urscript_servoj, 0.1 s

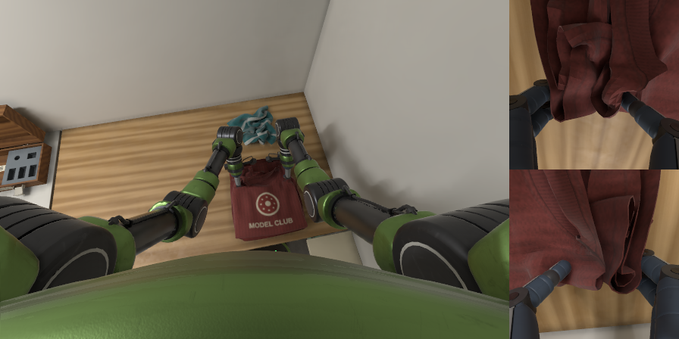R joints -12 20 52 2 -111 3, 479 -129 78, 2 0 -100, 99 16 2, 53, tips 0 -36 145, 12 35 147, -12 34 147. L joints -17 14 60 18 -109 27, 445 75 78, 2 0 -100, -99 -16 -2, 53, tips 0 36 145, 12 -35 146, -12 -35 146. Torso joints 845. Base. Head 0 68. Camera 91 0 1026, 37 0 -93, 0 -100 0
servoj([-0.2173, 0.3403, 0.9128, 0.0357, -1.9323, 0.0525]) # right
rq_move(148) # right
set_thumb([0.000, -0.036, 0.145]) # right
set_index([0.012, 0.035, 0.147]) # right
set_middle([-0.012, 0.034, 0.147]) # right
servoj([-0.3020, 0.2520, 1.0421, 0.3070, -1.9018, 0.4729]) # left
rq_move(147) # left
set_thumb([0.000, 0.036, 0.145]) # left
set_index([0.012, -0.035, 0.146]) # left
set_middle([-0.012, -0.035, 0.146]) # left
set_torso([0.845])
set_base([0.000, 0.000, 0.0000])
set_head([-0.0010, 1.1851])

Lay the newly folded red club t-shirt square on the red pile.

servoj([-0.2175, 0.3553, 0.8908, 0.0357, -1.9247, 0.0524]) # right
set_index([0.012, 0.035, 0.146]) # right
set_middle([-0.012, 0.034, 0.146]) # right
servoj([-0.2978, 0.2631, 1.0276, 0.3036, -1.8995, 0.4679]) # left
set_head([-0.0028, 1.1857])
